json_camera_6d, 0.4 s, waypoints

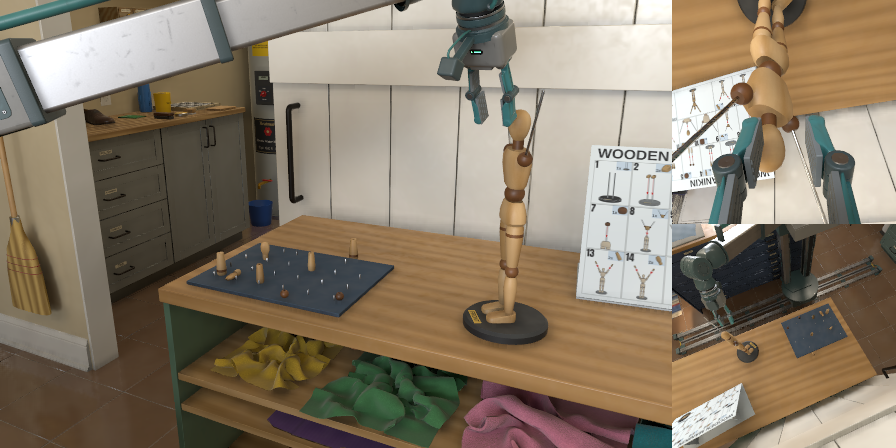R 234 -164 872, 28 76 59, -78 -18 60, 32. Base. Camera 474, -2 -95 -30
{"arm": {"position": [0.234, -0.164, 0.872], "rotation": [-0.564, 0.627, -0.537, -0.777, -0.183, 0.603], "gripper": 0.032}, "base": [0.000, 0.000, 0.000]}

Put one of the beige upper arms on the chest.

{"arm": {"position": [0.128, -0.107, 0.994], "rotation": [-0.510, 0.656, -0.557, -0.817, -0.167, 0.551], "gripper": 0.032}, "base": [0.000, 0.000, 0.000]}
